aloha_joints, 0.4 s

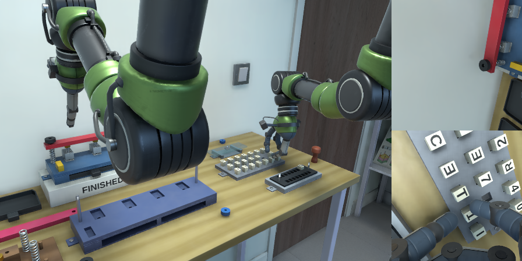R joints 23 6 83 2 -111 -4, 479 -376 60, 33 -5 -94, 89 -33 32, 0, tips 0 -7 144, 12 21 147, -12 -22 98. L joints 0 9 113 0 -105 0, 636 221 303, 83 0 -55, -55 0 -83, 126, tips 0 75 145, 12 -74 147, -12 -74 147. Torso joints 842. Base. Camera -135 384 471, 77 -55 -34, -58 -82 2
[0.000, 0.152, 1.967, -0.003, -1.828, -0.002, 1.00, 0.000, 0.075, 0.145, 0.012, -0.074, 0.147, -0.012, -0.074, 0.147, 0.405, 0.110, 1.451, 0.033, -1.930, -0.073, 0.00, 0.000, -0.007, 0.144, 0.012, 0.021, 0.147, -0.012, -0.022, 0.098, 0.842, 0.000, 0.000, 0.000]

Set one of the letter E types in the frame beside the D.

[0.000, 0.151, 1.968, -0.002, -1.828, -0.002, 1.00, 0.000, 0.075, 0.145, 0.012, -0.074, 0.147, -0.012, -0.074, 0.147, 0.245, 0.237, 1.286, -0.368, -1.860, -0.752, 0.00, 0.000, -0.007, 0.144, 0.012, 0.021, 0.147, -0.012, -0.022, 0.098, 0.842, 0.000, 0.000, 0.000]
